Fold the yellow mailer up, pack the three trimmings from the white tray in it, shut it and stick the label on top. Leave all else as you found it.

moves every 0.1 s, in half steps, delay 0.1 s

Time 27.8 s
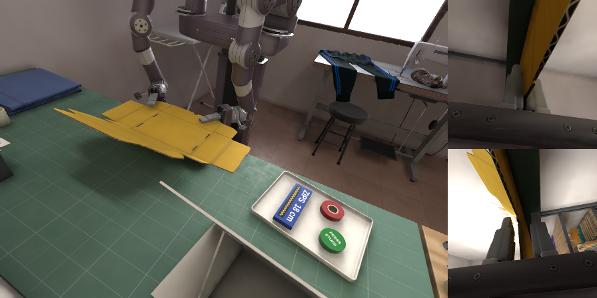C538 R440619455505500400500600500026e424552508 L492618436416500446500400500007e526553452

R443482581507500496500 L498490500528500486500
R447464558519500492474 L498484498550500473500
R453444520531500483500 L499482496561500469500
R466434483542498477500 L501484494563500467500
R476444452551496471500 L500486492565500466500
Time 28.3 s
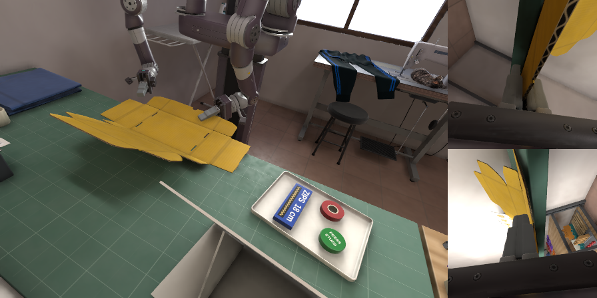C538 R425610469505517402510598517000e413537528 L491615436419534452482408465009e522535445

R482458434555494468500 L499486494565500468500
R485464428557494468500 L496486493565500466500
R487466425559496468500 L496488493565500466500
R486470423555496470500e520434439 L496488493565500466500e509404476
R483476416553498471500 L496490491565500466500
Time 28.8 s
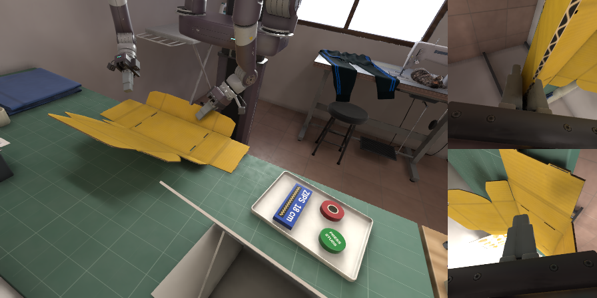C538 R421599450521560423534570563000e413499501 L490611433435575485460451423009e521503433

R481482406552502475500 L496492489565500466500
R477488397548504476500 L499494486559500468500
R474496395542504477500 L503500487534500479500
R470500396537504480500
R470508402526504487500
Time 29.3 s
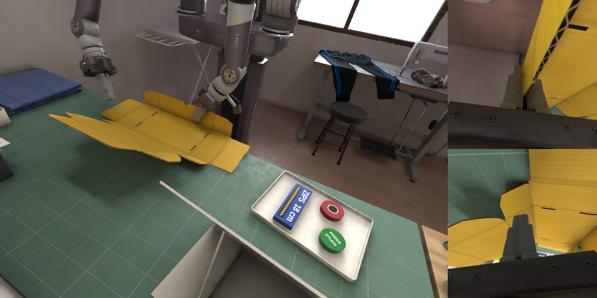C538 R415597423538580454546527585000e419490477 L489610430455587522454498411008e519491424

R470522412514504491500
R478550433507502496500
R490568459
R496548482
hold
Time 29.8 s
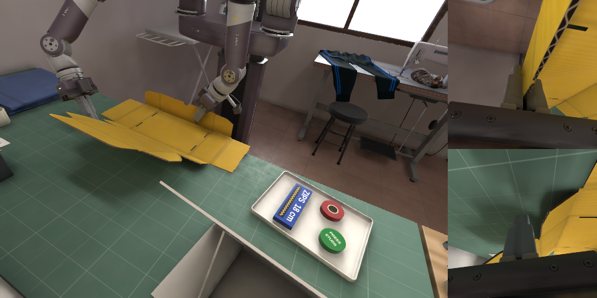C538 R409609405542583464547514587000e419513466 L489610430455587522454498411008e519491424

hold
hold
hold
hold
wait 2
R517512525 L502508502
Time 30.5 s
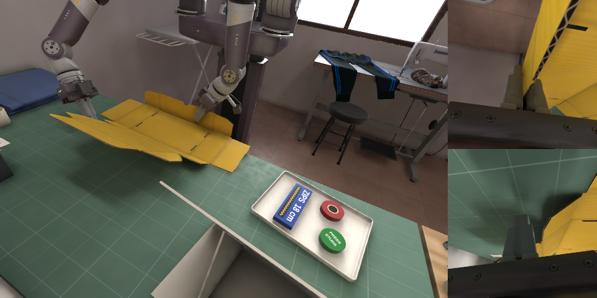C538 R409609405542583462548515587000e419516466 L489610430455587522454498411008e519491424

R536520548 L502514502
R551494559 L502510502
R564464562
R592462549502498498500 L498500500
R600462512
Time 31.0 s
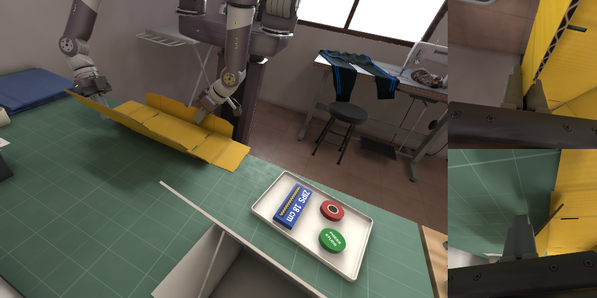C538 R416609414541583461548516586000e420503468 L489612431455587522454499411008e519493423

R599482476 L500500502
R590506451
R566526442
R536536448
R516524468
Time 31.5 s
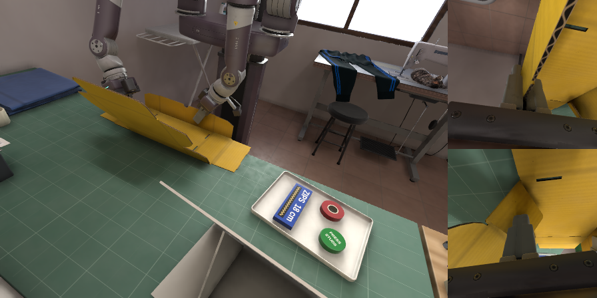C538 R441606409541583462548515586000e434498461 L489612430455587521455498411008e518493423

R505502495
R494464530
R486438560
R487440586
R492460602
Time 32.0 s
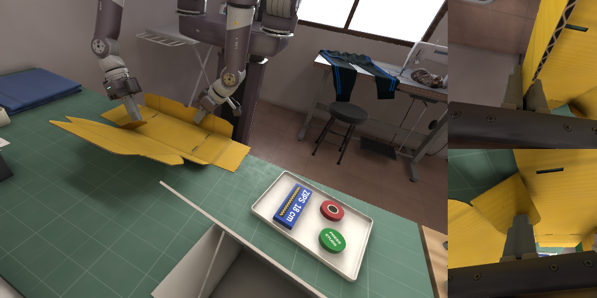C538 R442603411541583462548516586000e434494462 L489612430455587521455498411008e518493423

R494472609
R494480611
R490484612
R489488615
R488492613
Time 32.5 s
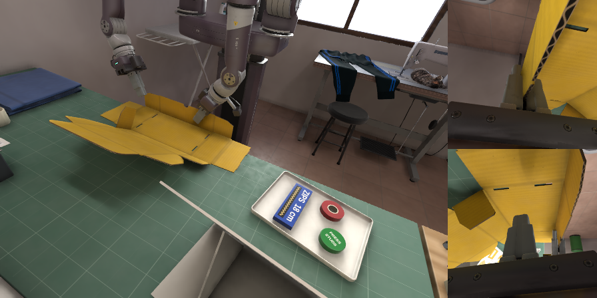C538 R440596437541582461548516586000e428481477 L489612430455587521455498411008e519493423

R493500606
R506526589
R519552563
R514562509
R500558459
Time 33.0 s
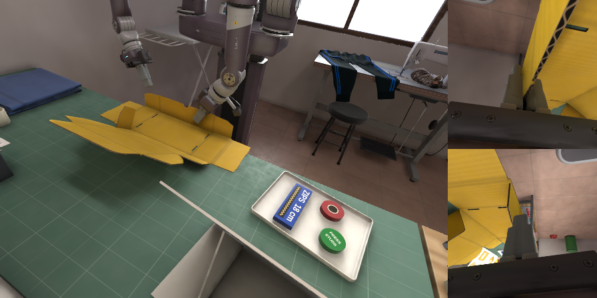C538 R439600464542582461548516586000e420484490 L489612431455587521455498411008e519493423

R490538422
R489518404502500500500
R513504403506500499500
R543500412509502496500
R573498440511502494500
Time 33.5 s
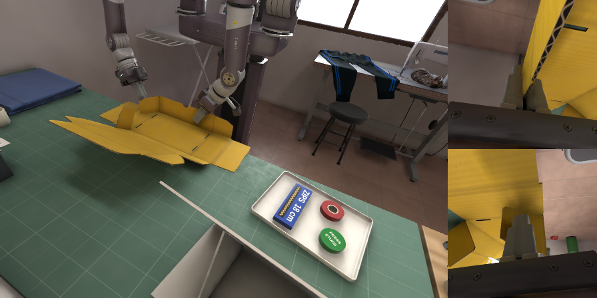C538 R439610445543583464548513587000e423494476 L489612430455587521455498411008e518493423

R592496469513502493500
R584496499509500496500
R563496518505500497500
R534498517
R505496505498500498500
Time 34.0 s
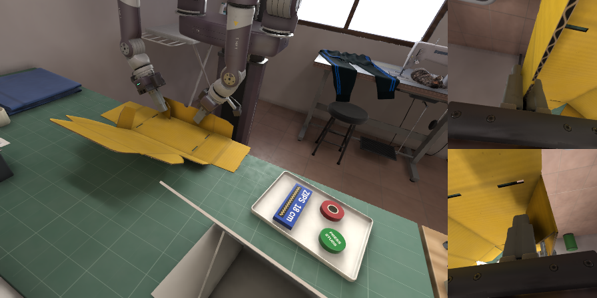C538 R459609438546584472549502587000e438493465 L489612430455587521455498411008e518493423

R472480485489500504500
R449462472482498510520
R450442478
R465432489500496502500
R483440479507496496500
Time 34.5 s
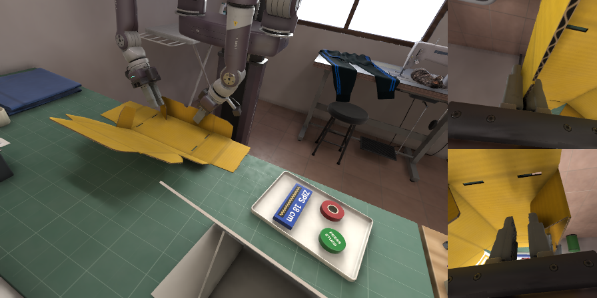C538 R452602434543583466548511587020e436487469 L489612430455587521454498411007e518493423

R497456464511496492500
R507478443510498490500
R513496432508500488500
R511502453504500491500
hold
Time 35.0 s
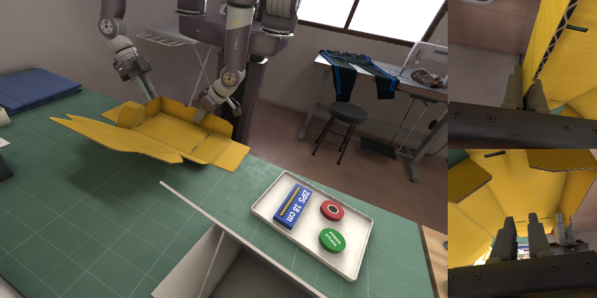C538 R451593423550582473546501589020e437483464 L489612430455587521454498411007e518493423

R502498500
hold
R499502496
R485522468
R472544442
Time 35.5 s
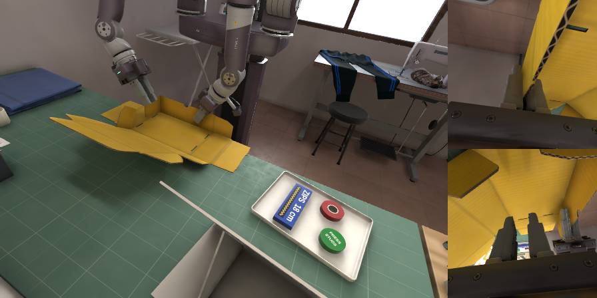C538 R451593420551582474546500589020e437484463 L489612430455587521454498411007e518493423

R472554442
R479554455
R489554478498500502500
R499552496
R509534516
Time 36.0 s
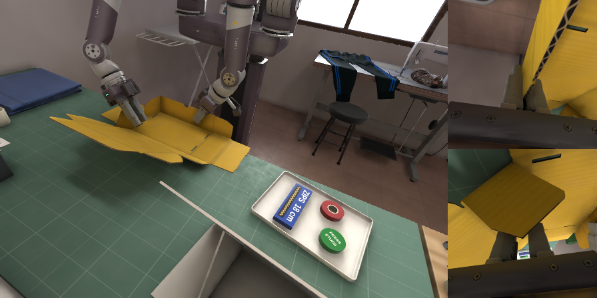C538 R445607408552582475545499589020e434503457 L489612430455587522454498411007e518493423

R517516531
R523516540
R525518540
R524518538
R523518540
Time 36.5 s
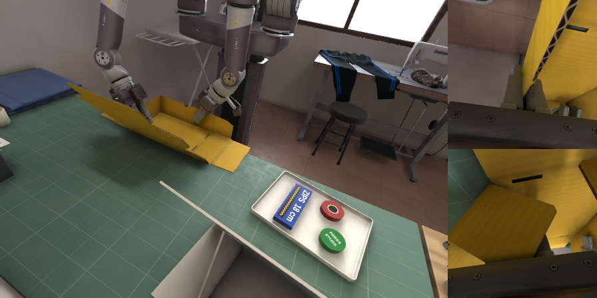C538 R449612415550583474546501589020e435503458 L489612431455587521454498411007e518493423

R523518540
R523516540501500496540
R524516538501500496540
R521516534501500496540
R513514524502500498512
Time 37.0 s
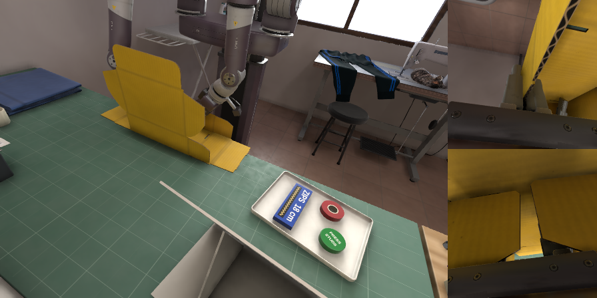C538 R454616424550582474546501589058e436503459 L489612430455587521454498411008e518493423

R509514516
hold
hold
L500500500500500500516
hold
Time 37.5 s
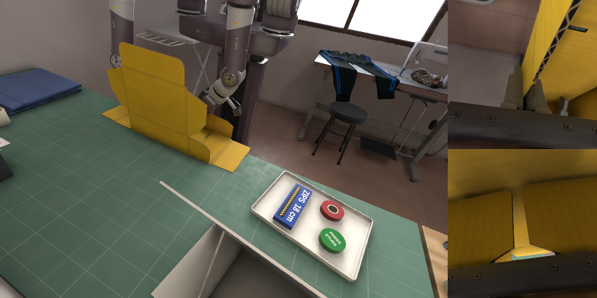C538 R455616426550582473546501589068e436503460 L489612431455587522454499411007e518493423

hold
hold
L511474496
L534430485
L550412465498500502500
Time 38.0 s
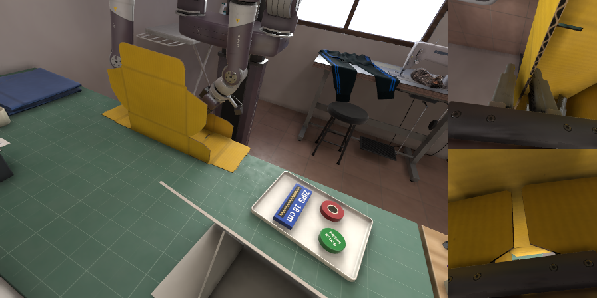C538 R455616426550582474546501589068e436503460 L491608429455587522454499411023e519491423

L554428444495500505500
L553450420492498510500
L553468401490496512500
L543484389490498512477
L523498385492498510500
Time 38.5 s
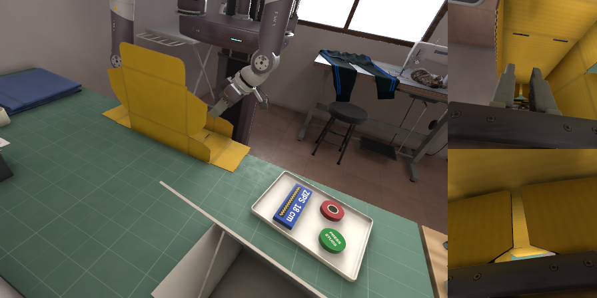C538 R455616426550582474546500589069e436503460 L506593409448584515456489411023e538477418

L502506381
L487510378
L485510407
L493504456
hold
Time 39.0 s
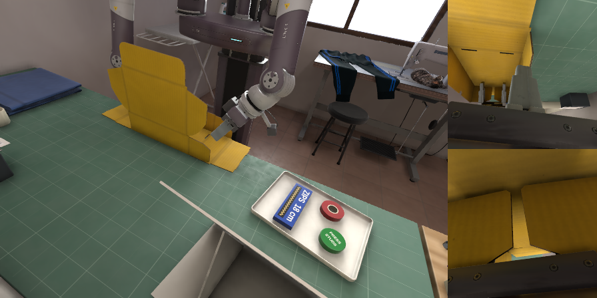C538 R455616426550582474546500589069e436502460 L506595381445583514456486411000e543488409

hold
L498498500
L489504484
L473514459
L466528452
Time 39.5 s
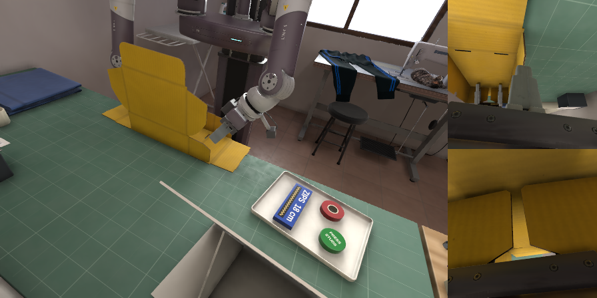C538 R455616426550582474546500589069e436503460 L504596378445583513457485411000e543489409

L470542465
L483550495498500500500
L497550533
L507538566496500501500
L512514589493498504500
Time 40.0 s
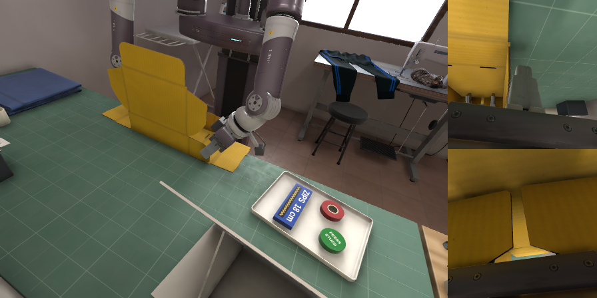C538 R455616426550582474546500589069e436502460 L499608377445583513456485411000e539502406

L498502598486500509500
L469500596476500513500
R506512507500500498500 L440500576465500517500
L416500546457500521500
L411500514461502520500
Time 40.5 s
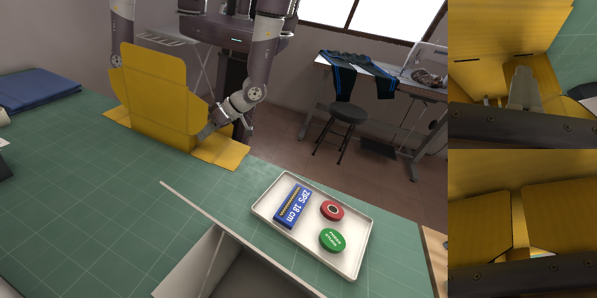C538 R455616426550582474545500589069e436503460 L493609398437578498460465415000e534496414

L420500488470500514500
L445498479484500509500
L472496485493500506500
L511488506500500502500
L556476533507500496500
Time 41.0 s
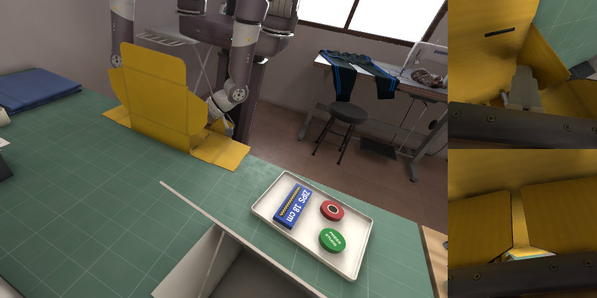C538 R455616426550582474545500589069e436502460 L477609398430569482464444425000e524502420

L582458540518500490500
L585440525532500485500
L588438519535502483500
L595452527533502483500
L602468540528500486500
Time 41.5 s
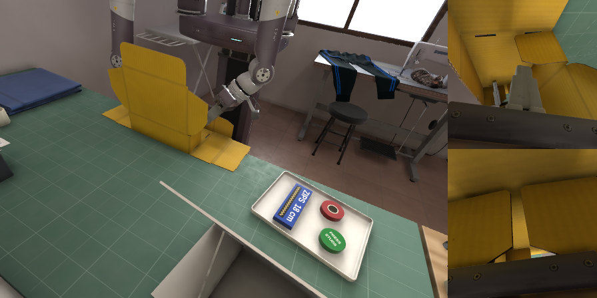C538 R455616426551582474545500589069e436503460 L497598406437577496460463416000e537485419

L604484548524500487500
L593504556518502490500
L574530562511502494500
L538550547507500496500
L498564513504500497500
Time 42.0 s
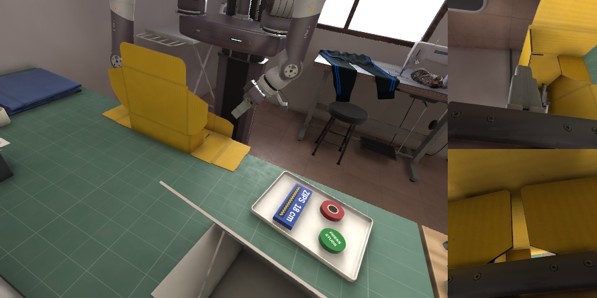C538 R455616426550582474545500589069e436503460 L523598420444582512457484411000e554480417

L464556473
L441536443
L422516438502500498500
L404504459505500495500
L399498496511500494500
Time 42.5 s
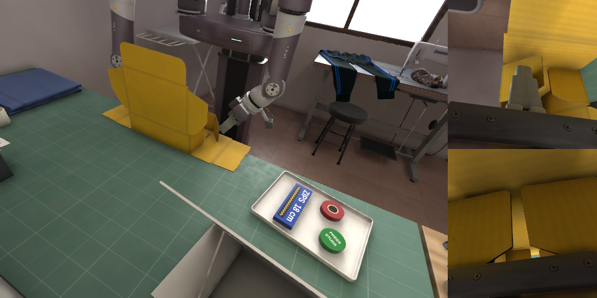C538 R455616426550582474545500589069e436503460 L512608412446583514456486411000e545492412

L408498539515498493500
L431498563513498493500
L461498569507500496500
L485498554504500499500
L497500525
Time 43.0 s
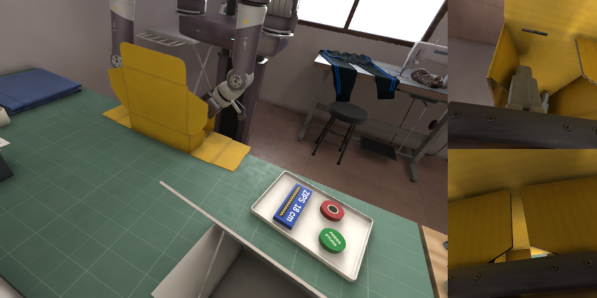C538 R455616426550582474545500589069e436502460 L491608421451584522456498410000e524492417

L505488487495500503500
L513464446484500509500
L529446435482500512500
L550442447487496509500
L563454471496484509500
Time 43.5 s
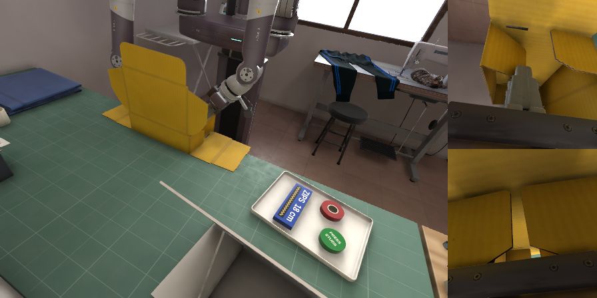C538 R455616426550582474545500589069e436503460 L495600414445583514457487410000e530486418

L568472494504468511500
L568494513510452516500
L566508521513438522500
L566516525513432524500
L568518525513430524500
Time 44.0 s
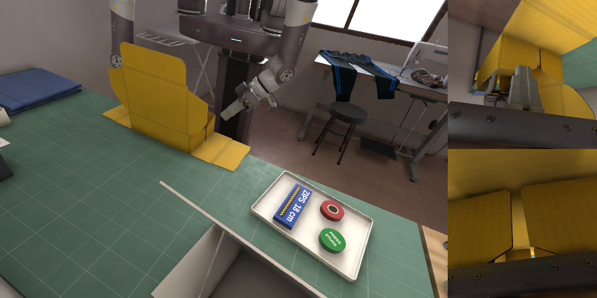C538 R455616426551582474545500589069e436503460 L514597414432573493499490401000e551484416

L564522524513430524500
L561526520515430523500
L553538510515432523500
L541554500513430524500
L529566490513430524500
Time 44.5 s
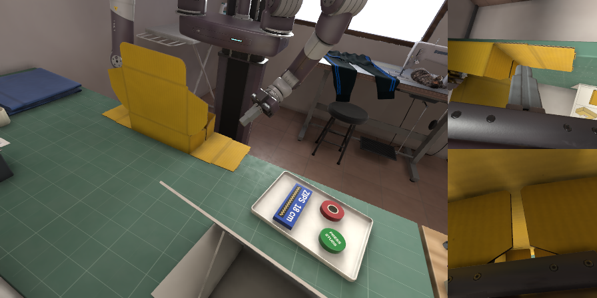C538 R455616427550582474545500589069e436503460 L531605418433560456560509421000e577504419

L521574485515430523500
L516560489512446518500
L507528496504472507500
L500506500500492502500
hold
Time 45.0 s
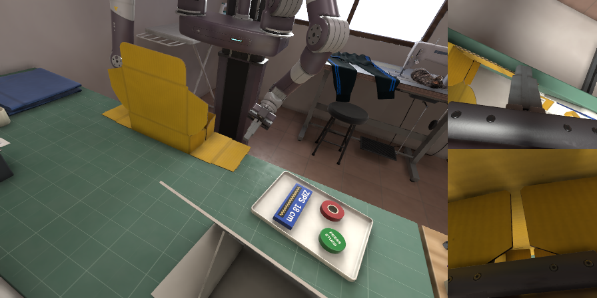C538 R455616427550582474545500589069e436503460 L535619416449555434586526455000e577527422

hold
L489530484503500504500
L481556467506498509500
L475544456506498511500
L474508454506500509500
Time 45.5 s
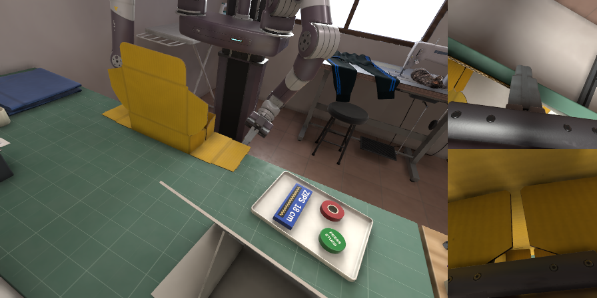C538 R455616427550582474545500589069e436503460 L533626411446554435584532457000e572532421

L483470467506500509500
L493440485506500511500
L493422497508500517500
L485410505508500521500
L470406514511500522500
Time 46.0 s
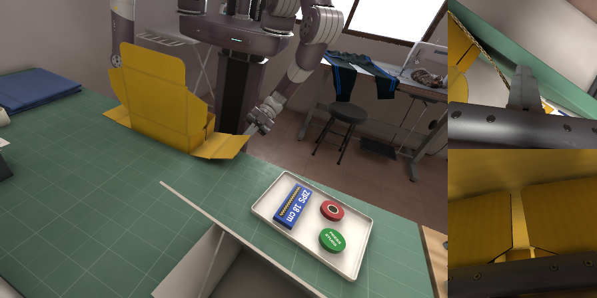C538 R455616426550582474546500589070e436503460 L529614405440552439580544459000e568522416

L455412521510500520500
L441418529508502521500
L432432534505502515500
L425450534504504501500
L424470530505508485518
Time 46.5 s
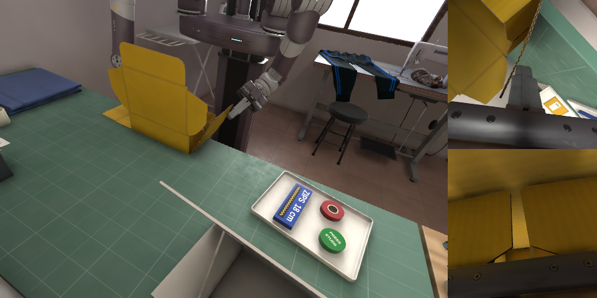C538 R455616426550582474546500589070e436503460 L515593412433547443572559464000e556505416

L435496511505514464500
L449516492506518450540
L454528477505516446500
L455532468504510450515
L456538464500506461500
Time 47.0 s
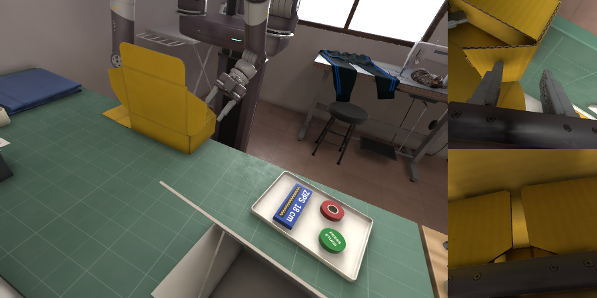C538 R455616426550582474546500589070e436503460 L499595411449572454584532456060e524487425

L462542463498502472500
L472546463495500476500
L480546463492500479495
L489546467490500480500
L496542472490500480484
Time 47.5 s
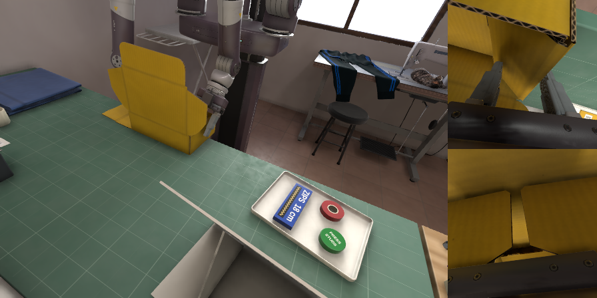C538 R455616426550582474546500589070e436503460 L491607401467581451588509454056e511490430

L503524483493500487500
L507508493497500496460
hold
L505500497498498498500
hold
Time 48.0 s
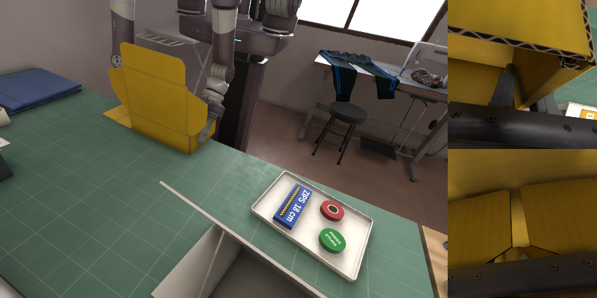C538 R455616427550582474546500589069e436503460 L491611398471581449588502453024e508495429

hold
L509502496
L515502493
L517502492
L515504493
